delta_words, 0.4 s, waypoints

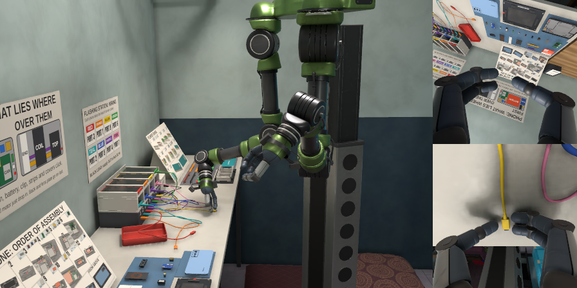R -36 732 1831, 19 97 -12, 15 9 98, 19, tips 0 -19 130, 12 18 130, -12 18 130. L 63 339 1093, -68 68 28, -13 26 -96, 20, tips 0 19 129, 12 -18 130, -12 -18 131. Base. Camera 735, -1 23 97, 100 3 0

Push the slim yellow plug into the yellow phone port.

R tipaway 0 close 15t500508500i500492500m500492500 L down 1 near 1 tipaway 0 close 1t500500501i500499500m500499500 B500500500
